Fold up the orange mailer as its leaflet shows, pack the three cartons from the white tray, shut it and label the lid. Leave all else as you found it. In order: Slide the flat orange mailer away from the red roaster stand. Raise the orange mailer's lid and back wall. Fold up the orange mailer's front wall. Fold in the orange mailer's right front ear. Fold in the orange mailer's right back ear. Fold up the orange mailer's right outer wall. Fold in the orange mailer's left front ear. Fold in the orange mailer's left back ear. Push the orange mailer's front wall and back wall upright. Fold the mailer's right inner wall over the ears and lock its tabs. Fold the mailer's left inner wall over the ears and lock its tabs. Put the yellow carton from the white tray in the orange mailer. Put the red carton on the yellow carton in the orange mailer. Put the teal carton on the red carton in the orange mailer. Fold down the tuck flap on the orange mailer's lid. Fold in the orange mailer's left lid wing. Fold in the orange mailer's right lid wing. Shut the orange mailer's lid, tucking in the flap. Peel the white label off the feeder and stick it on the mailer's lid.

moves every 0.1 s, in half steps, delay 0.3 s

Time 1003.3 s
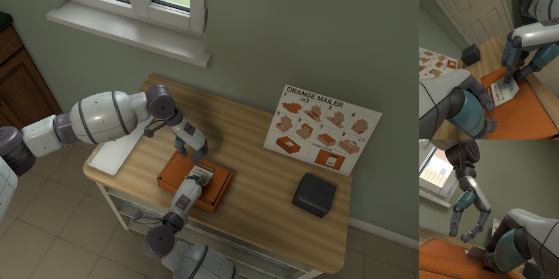C555 R505722359531567568546427550000t522549653i525563655m509556578e570726243 L497719383493600501404493527016t521460654i530425655m506424655e374673351

Ri500501500
Rt500499500
Rt501499500i500502500
Rt500499500i499506501
Rt500496499i498512501m500500501
Rt500491499i497518500m500499506
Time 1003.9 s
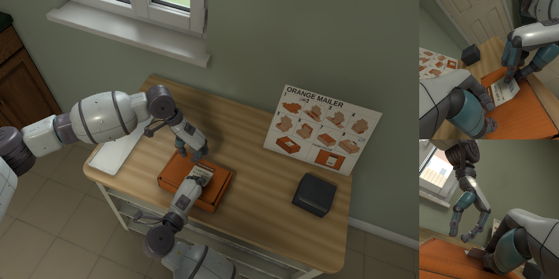C555 R505722359531567568546427550000t522546653i525563655m509556578e570726243 L497719383493600501404493527016t521460654i530425655m506424655e374673351

Rt500486500i497520500m500497509
Rt500481500i498512499m500499509
Rt500482500i499506500m500500503
Rt500486500m500500503
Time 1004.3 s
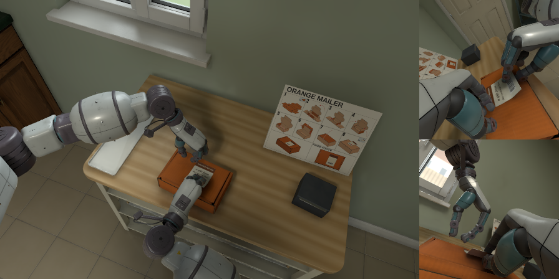C555 R505722359531567568546427550000t521544652i524572655m509556579e570726243 L497719383493600501404493527016t521460654i530425655m506424655e374673351

Rm500500503
hold
Rt500497501m500500503
Rt500498501m500500503
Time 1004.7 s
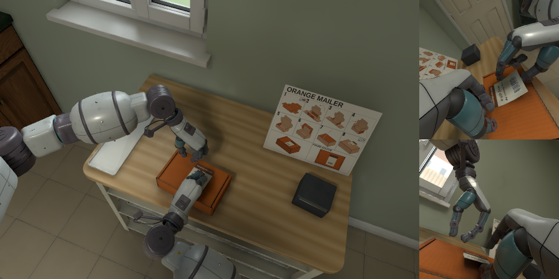C555 R505722359531567568546427550022t521527652i523584655m509554587e570726243 L497719383493600501404493527016t521460654i530425655m506424655e374673351

Rt500499501
Rt500501501
Rt500501501
Rt500502501
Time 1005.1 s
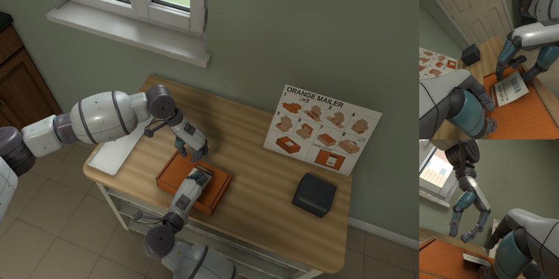C555 R505722359531567568546427550024t521525652i523584655m509554591e570726243 L497719383493600501404493527016t521460654i530425655m506424655e374673351

Rt500503501
Rt500503500
Rt500503500
Rt500503500
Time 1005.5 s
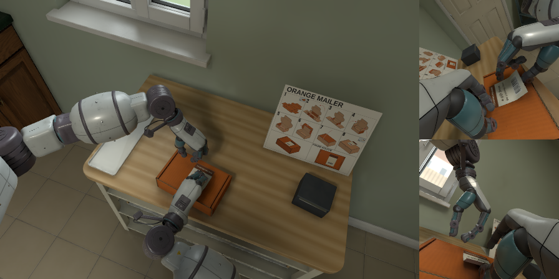C555 R505722359531567568546427551023t521526654i523584655m509554593e570726243 L497719383493600501404493527016t521460654i530425655m506424655e374673351

Rt500502500
hold
Rt499501499
hold
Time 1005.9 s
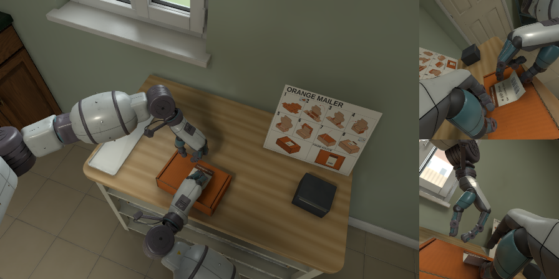C555 R505722359531567568546427551020t522529654i523584655m509554593e570726243 L497719383493600501404493527016t521460654i530425655m506424655e374673351

hold
hold
hold
R504500499503510509500 L499502490
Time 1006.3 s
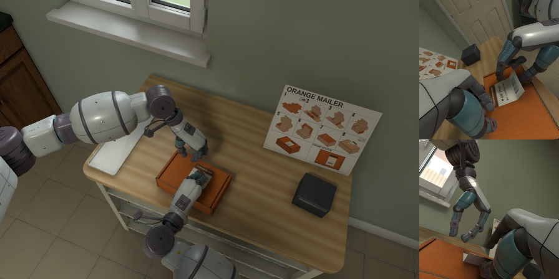C555 R505722359531567568546427550018t522531653i523584655m509554593e570726243 L497719383493600501404493527016t521460654i530425655m506424655e374673351

R505502496509518518500e471520502 L495504479500502500500
R502504495509520520500t499499500 L493506475500504500500
R503502497509520520500 L493504475500504500500
R503502497509522520500 L495504474500504500500
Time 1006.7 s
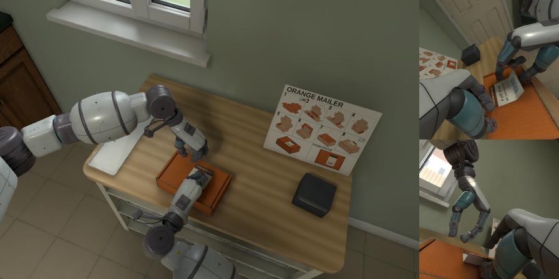C555 R506722359531567568550428548018t522531653i523584655m509554593e569727243 L497720382493600501404493527016t521460654i530425655m506424655e373673351

R505502496509520518500e451532492 L495508474500504500500
R501502497506512511500 L503518473
L510526473e501508496
L510524481
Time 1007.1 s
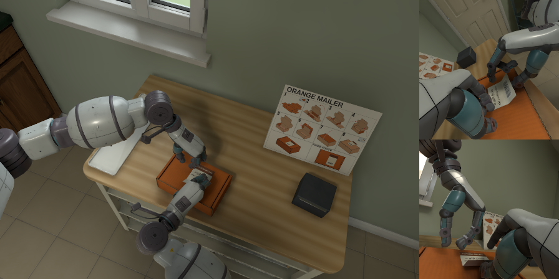C555 R506723358530567568567435534019t521530653i523584655m509554593e561732243 L496721377493600502405493530016t521460654i530425655m506424655e371674350

L504522494
R500502500 L500524500
Rt500502500 L498526501
Li500497501
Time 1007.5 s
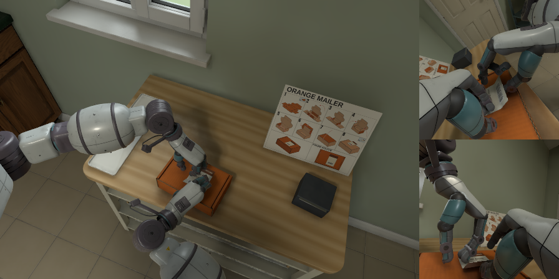C555 R507723358531566568572437529019t521530653i523584655m509554593e557734242 L497725372493600502405493531015t521460654i530425654m506424655e370675349

Li500495502m500498501
Rt501504499 Li500494502
Li500493503m500497502
Rt501504499 Li500492503m500496502
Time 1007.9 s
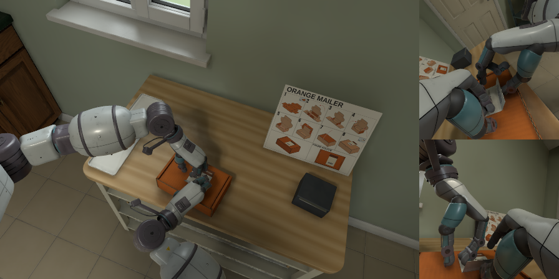C555 R507723358531566568572437529021t521528654i523584655m509554593e557734242 L498726371494600502405494531013t521460654i530428653m506426653e371677349

R497496497t501504499e488512491
R495496493e481518483 Li500491502m500496502
R495496491e479518482 Li500490502
R495494491e481514483 Lm500496502
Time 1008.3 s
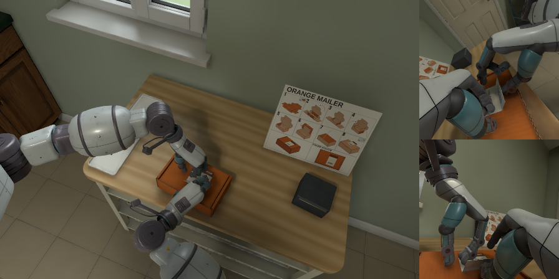C555 R507723357531566568572437529020t521529653i523584655m509554593e557734242 L498726371494600502405494531013t521460654i530428654m506426653e370677349

R492496488t501505499e486510486 Li500489503m500495503
R492494488t501505499
R492494488 L497522503i500489503
R493494487 Li500489503
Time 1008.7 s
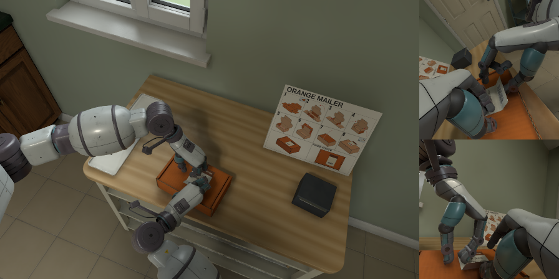C555 R506724356531567568572437529020t521529653i523584655m509554593e553738238 L498726371494600501405494531013t521460654i530427653m506425653e370677349

Li500488503m500495503
hold
Rt500505498
R497496497
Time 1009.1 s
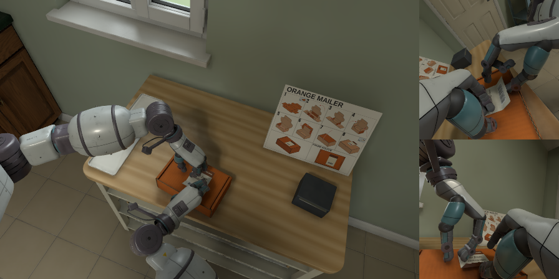C555 R505724354532566568572436529019t522530654i523584655m509554593e552739237 L498726371494600501405494531014t521460654i530426654m506425654e370677349

R497496497 Li499488503m499495503
R495496493t499503499
R494496489
R492494488t499502499
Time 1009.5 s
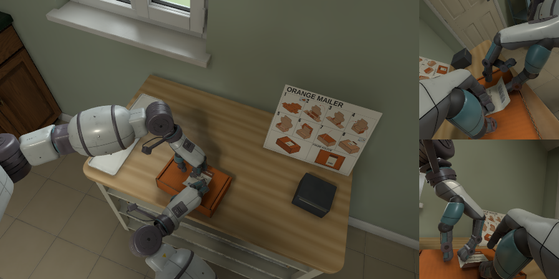C555 R505723354531566568572436529018t522531653i523584655m509554593e552739236 L497726371494600502405494531015t521460654i530425654m506425654e370677349

R492494488e485510488
R491492486t499502499e478514480 Li500488503
R490492484e477514478
R493498487t499499501e483510483 Li500488502m500495502
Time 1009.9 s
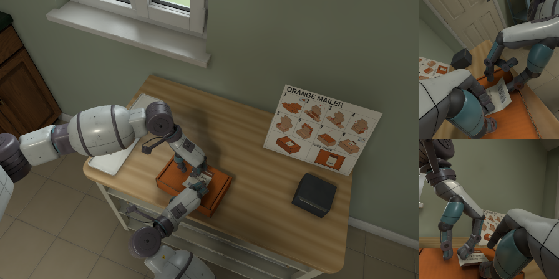C555 R504724353532566568572436529018t522531653i523584655m509554593e551739236 L497726371494600501405494532015t521460653i530425655m506424655e370677349

R495504493t500499501
R499502496
R500502500 Li501489502
hold
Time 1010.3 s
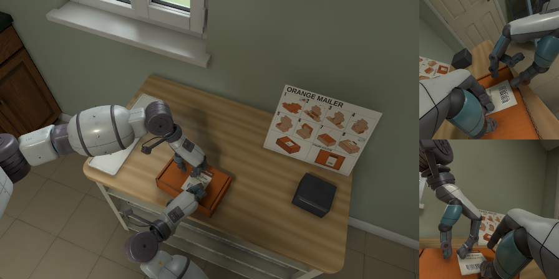C555 R502722349531566568572437529016t521533652i523584655m509554593e547742232 L497726371495600502405494531016t521460653i529424655m506423655e370677349

Li501490502
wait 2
Lm499496502
R502502506
hold
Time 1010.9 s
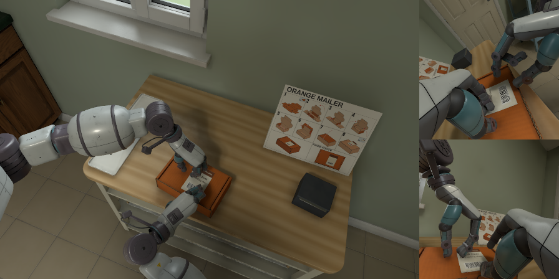C555 R502722348531566568572437529017t521532653i523584655m509554593e547743231 L497726371495600502405494531016t521460654i530424654m506424655e370677349

Li500491503
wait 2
R508480487497496499500t500499500 L498510501
R515462471496490495500t500496500i499504500 L499496503m500497501
R520468472497480491500t500492500i499507500e565474475 L505484502
R521486480495472487500t500490500i499510499e589462469 L517476505i500497500m500501499
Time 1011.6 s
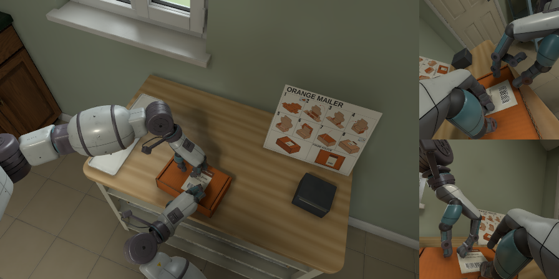C555 R502722349531566568572437529017t521532653i523584655m509554593e547743231 L497726371495600502405494531016t521460654i530424655m505423655e370677349

R524494483495470485500t500489500i499511499e594454465 L541482515500502500500i500506498m500503499
R522498484495468485500t500489500i499511500e594448460 L561496523500504500500i500508498
R521498486495468487500t500488500i500511500e594442460 L548508523i500507498
R523496486493468487500t500488500i500511500 L523514517i500504499
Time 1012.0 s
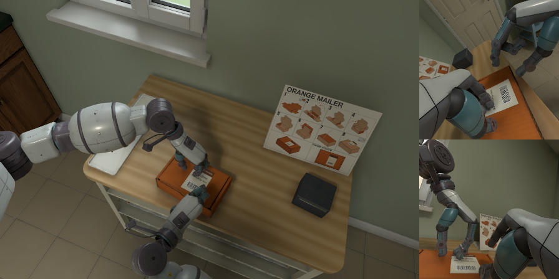C555 R505716344526567570563433540027t521525653i522591655m509554593e559738226 L499723372493600502405493531022t521460654i530415657m505421656e372675350

R521494486493466486500t500488500i500511500 L503520509m500501500
R518494485495466485500t500488500i500511500 L498526501
R520498484495468487500t500490500i500509500 L497526499
R523498486493468487500 L498526501
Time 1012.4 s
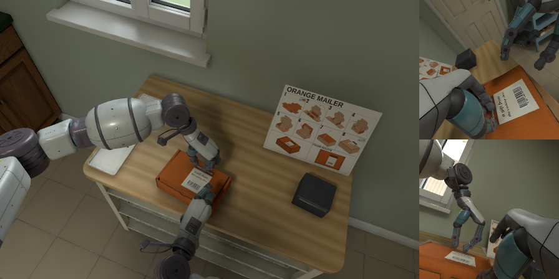C555 R510715341517567572544429556048t521511653i521605654m509554593e579726219 L508723377493600501406493533016t521460654i530423655m505423655e382675352

R524498489493468486500i500503500e577406466
R526496489493468487500e573400466 L496518501
R538492489490468491500 L494504502m501498500
R552488486487470492500 L494486500i500498501e494486506
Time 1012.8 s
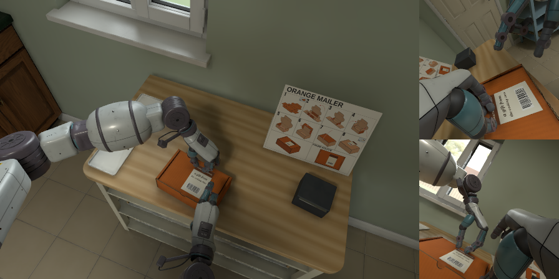C555 R513714337508569572521428566067t521498653i521617655m509554593e596709210 L509726377494600502406494533014t521460654i530426654m505426654e383677351

R573480485485472495500 L487476481e482482504
R589474481482474496500 L478474461
R598472478480474498500 L471492447m499500500
R595474479480476498500 L468510446
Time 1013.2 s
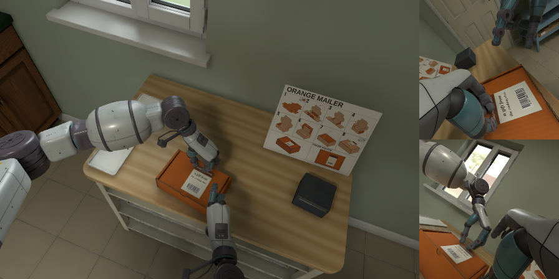C555 R521712334499573568498432573068t521498653i521618655m509554593e610687202 L508725377494600501406494533015t521460654i530424655m506424654e382676352

R578478485485480499500 L482518466
R561484491489486500500 L495516491
R553488494489488500500 L501516502
R546488492489488500500 L500516500
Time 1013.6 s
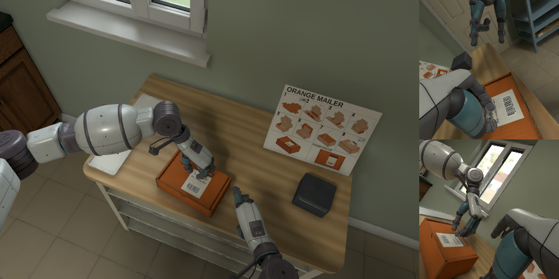C555 R540706329489582556482443580068t521498653i521618655m509554593e619656188 L502723367493600502406493533016t521460654i530424655m506424654e374676350

R532490495 L499516498
R512496498498498501500 L499516498
L498518501
L498516501
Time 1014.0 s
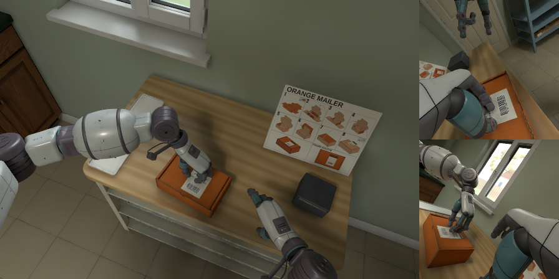C555 R551703327485586549473449582068t521498653i521618655m509554593e620643181 L502726366493600502406493533016t521460653i530424655m505424654e373677349

L498502501
L496486499m501499501
L492474490i500498501e491480505
L487472475i500499500
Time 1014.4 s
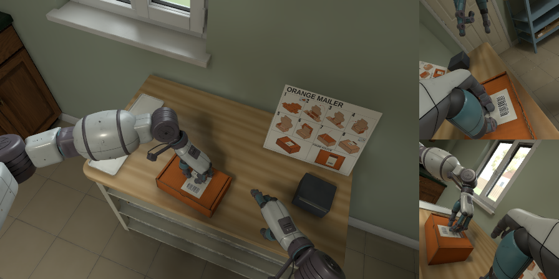C555 R553703326484586548473450582068t521498653i521618655m509554593e620642181 L502726365494600502406494533014t521460653i530426654m505425654e373678349

L481488464i500500499
L478508461i500501500m499501500
L484522474
L493528492
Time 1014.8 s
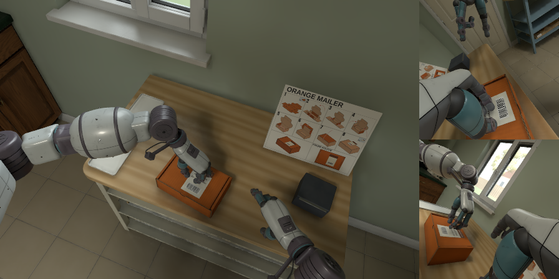C555 R553703327484586548473450582068t521498653i521618655m509554593e620642181 L500722363493600502406493533016t521460653i530424655m506424655e371675349

L500524500
L502518499
L500514500i500499500
R500502500 L498514501
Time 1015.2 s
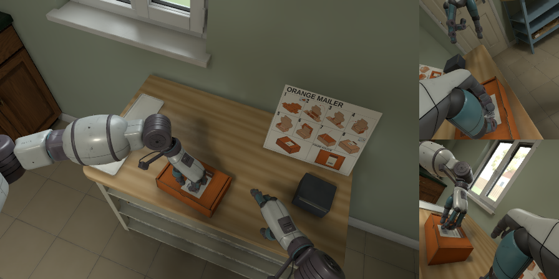C555 R553703326484586548473450582068t521498653i521618655m509554593e620642181 L497726357493600502406493533015t521460653i530424655m505424655e367677347

Li500497500m501498500
hold
Li500496501m501497501
Li500496501m500497501
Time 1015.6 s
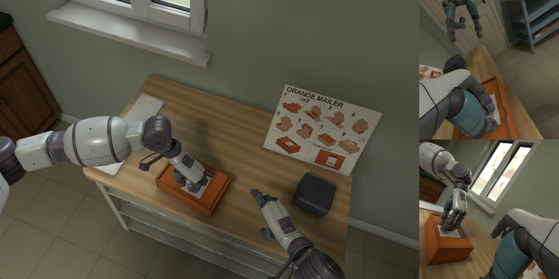C555 R553703326484586548473450582068t521498653i521618655m509554593e620642181 L497726357494600502406494533013t521460654i530427654m505426654e367678347

hold
Li500495502m500497502
hold
R500500500 Lm499497502
Lm499496502
Li500495502
R501500502 Li501494502
hold
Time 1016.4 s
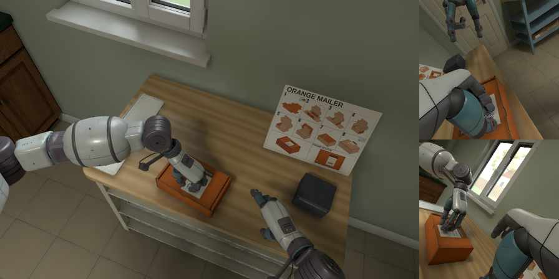C555 R552703326484586548473450582068t521498653i521618655m509554593e620642181 L497726357494600502406494533014t521460654i530426654m506425654e367678347

L501504502t500502500i501491502m500494502
L500478500t500505500i501487501m500490501
L493452505t500509500i500483501m500486501
L477440512499498498500t501511500i500490499m500490499e475468502
L452450521497498492500t501511500i499494499m500492499e448472491
L427462534496496489500t500511500i499495499m500493499
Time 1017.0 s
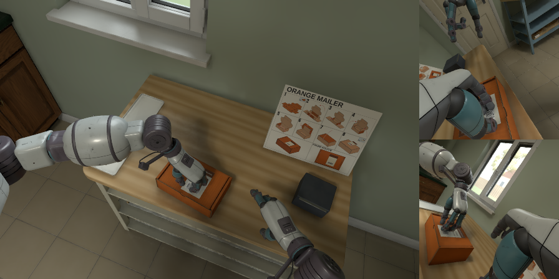C555 R553703326484587548473450582068t521498653i521618655m509554593e620642180 L497725357494600502406493533023t521462654i530418656m506419656e367678347

L409470543495494487500t500512500i500493500m500491500
L403472545495492485500t500512500i500490500m500490500
L403472545495492487500t500512500i500490500m500490500
L405472544495494487500e418478455
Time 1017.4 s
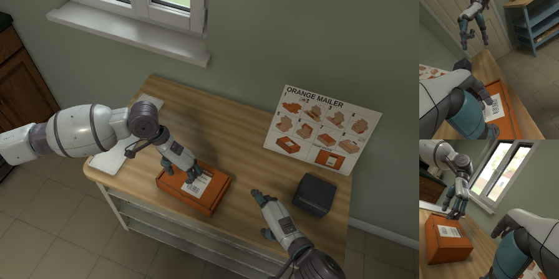C555 R553703326484586548473450582068t521498653i521618655m509554593e620642180 L488714362498600501405498531047t522474654i530407655m506408655e357672345

L406472546495494487500e423474455
L405474544495492487500e431478454
L405474544495492487500i500499500e437480454
L405472544495494487500e442478457
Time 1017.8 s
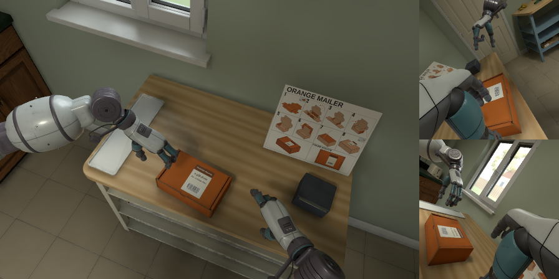C555 R553702326484586548473450582068t521498653i521618655m509554593e620642180 L467707371510599498404510526072t521488654i530396655m506396655e337668336

L420478537496496489500
L458490519498496494500
hold
L504502501
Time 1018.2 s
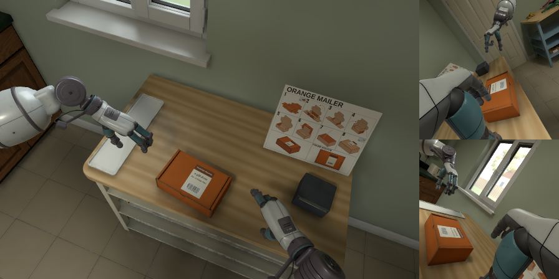C555 R553702326484586548473450582068t521498653i521618655m509554593e620642180 L447700381521598495404521520075t521490654i530395655m506395655e323663326

hold
hold
hold
hold
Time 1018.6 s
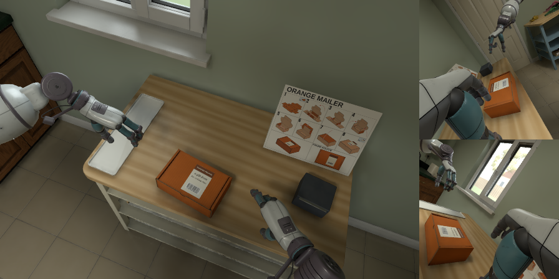C555 R553703326484586548473450582068t521498653i521618655m509554593e620642180 L442699383524597495405524519075t521490654i530395655m506395655e320662323

hold
hold
hold
hold
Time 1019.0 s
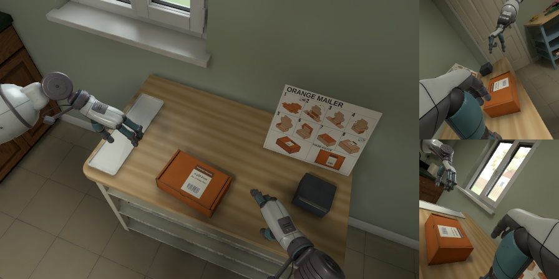C555 R552703326484586548473450582068t521498653i521618655m509554593e620642181 L442699383523597495405524519075t521490654i530395655m506395655e320662323

hold
hold
hold
hold
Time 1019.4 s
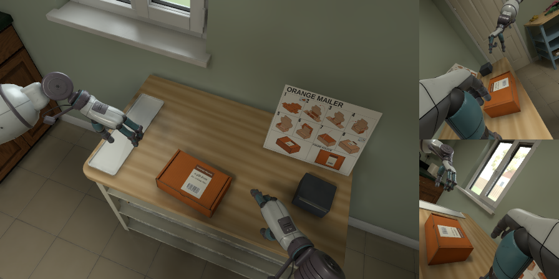C555 R553703326484586548473450582068t521498653i521618655m509554593e620642180 L442699383523597495405524519075t521490654i530395655m506395655e320662323

hold
hold
hold
hold
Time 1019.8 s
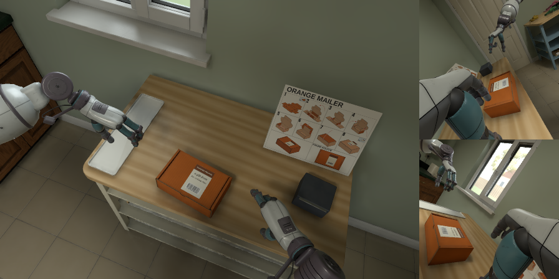C555 R553703326484586548473450582068t521498653i521618655m509554593e620642181 L442699383523597495405524519075t521490654i530395655m506395655e320662323

done
